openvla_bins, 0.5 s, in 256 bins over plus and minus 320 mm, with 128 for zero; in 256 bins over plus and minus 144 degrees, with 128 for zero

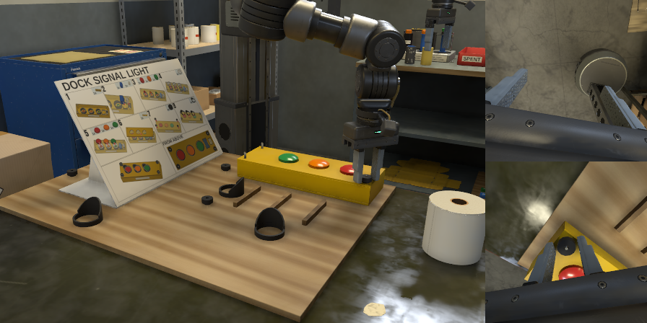R 272 31 1022, 0 94 34, -94 12 -32, 34. L 653 -389 1562, 0 94 35, -75 23 -62, 110. Base. Camera 458, 0 -94 -34

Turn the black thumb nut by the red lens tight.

128 128 128 128 98 117 79 128 128 128 128 128 128 255 128 128 128
